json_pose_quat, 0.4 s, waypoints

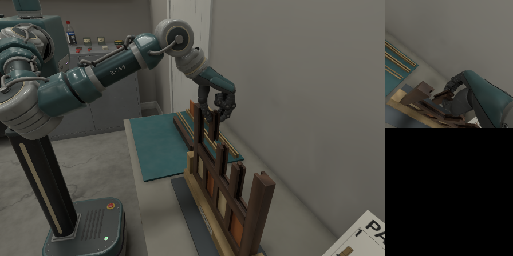R 586 -443 301, 1 -9 -100, 99 14 0, 15, tips 15 31 124, 23 61 126, 6 61 125, -10 42 56, -22 42 51. Base. Camera 425 -944 571, 17 85 -51, 98 -19 1
{"arm": {"position": [0.586, -0.443, 0.301], "rotation": [0.034, 0.655, 0.754, -0.028], "gripper": 0.015, "thumb": [0.015, 0.031, 0.124], "index": [0.023, 0.061, 0.126], "middle": [0.006, 0.061, 0.125], "ring": [-0.010, 0.042, 0.056], "little": [-0.022, 0.042, 0.051]}, "base": [0.000, 0.000, 0.000]}

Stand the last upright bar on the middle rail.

{"arm": {"position": [0.569, -0.464, 0.278], "rotation": [0.033, 0.656, 0.754, -0.029], "gripper": 0.000, "thumb": [0.015, 0.046, 0.120], "index": [0.023, 0.053, 0.122], "middle": [0.005, 0.053, 0.122], "ring": [-0.011, 0.042, 0.056]}, "base": [0.000, 0.000, 0.001]}
